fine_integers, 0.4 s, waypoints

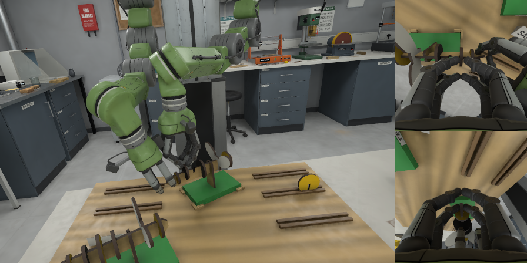R 513 -139 91, -13 31 -94, -94 -35 1, 0, tips 19 -6 146, 18 7 146, -18 10 148, -18 -8 148. L 477 -90 138, -2 0 -100, 39 -92 -1, 6, tips 19 12 145, 18 -10 146, -18 -8 145, -18 7 145. Base. Camera 1011 -63 442, -92 4 -39, 7 99 -8
51250,-13895,9118,-23997,16728,4234,0,1883,-587,14613,1842,728,14609,-1842,993,14750,-1842,-810,14772,47666,-8977,13846,-30705,-6235,353,625,1867,1201,14535,1842,-1024,14630,-1842,-792,14517,-1842,739,14529,0,0,0

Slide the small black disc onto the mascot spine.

51228,-13888,9096,-24003,16735,4229,0,1882,-349,14528,1842,361,14435,-1842,260,14486,-1842,7,14478,47682,-8958,14587,-30615,-6216,403,654,1867,1029,14566,1842,-1206,14618,-1842,-1155,14613,-1842,1091,14577,4,7,1
